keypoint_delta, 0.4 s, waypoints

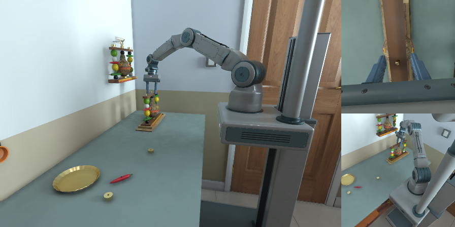R -134 212 1248, -4 98 -21, -98 0 19, 46. Base. Camera 434, 0 28 96, 100 -1 0

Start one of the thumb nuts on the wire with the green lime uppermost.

R500476496 B500500500
